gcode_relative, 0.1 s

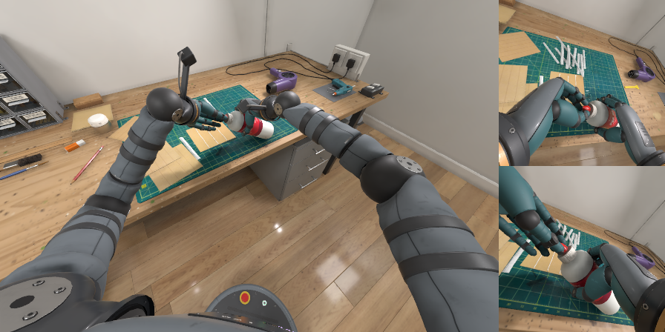R 603 152 841, 7 39 -92, 80 53 28, 50, tips 15 13 124, 21 78 125, 4 79 125, -12 81 122, -28 78 109. L 558 200 900, 54 -59 -60, -55 -79 28, 6, tips 15 -34 124, 21 -58 126, 4 -54 125, -12 -51 122, -28 -53 110. Camera 130 18 1211, 62 14 -77, 21 -98 0

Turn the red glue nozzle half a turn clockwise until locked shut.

T1 G91 G1 X0.0 Y0.0 Z0.0 A0.0 B0.0 C0.0 S35.2
T2 G91 G1 X0.1 Y-0.2 Z1.0 A2.8 B-2.9 C-3.1 S0.0
T2 M100 (index) -0.7 1.6 0.2
T2 M100 (ring) 0.0 2.2 0.1
